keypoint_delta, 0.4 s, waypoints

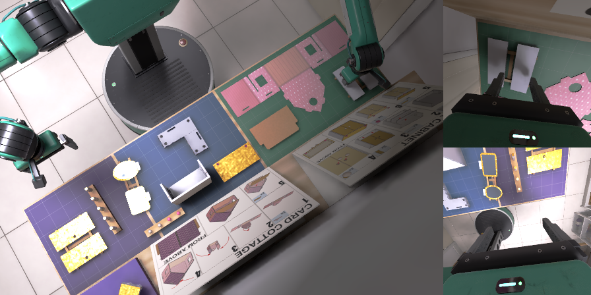R -461 1013 180, 0 100 0, -83 0 -55, 110. L 450 1232 503, 14 98 11, -82 18 -54, 57. Base. Camera 1288, 0 98 20, 100 0 0

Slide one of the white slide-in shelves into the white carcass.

R500500500500500500500500500 L496536493501501497501501497 B500500500
